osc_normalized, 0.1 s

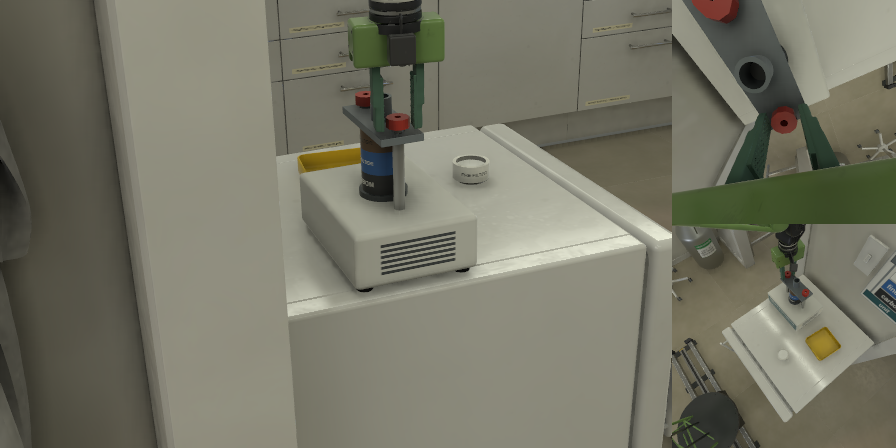R 1003 -39 193, 0 0 -100, -91 42 0, 37. Base. Camera 1713 962 627, -47 -78 -42, -84 54 -4

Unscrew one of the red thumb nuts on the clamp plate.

[0.000, 0.000, 0.000, 0.000, -0.001, -0.243, 0.29, 0.000, 0.000, 0.000]
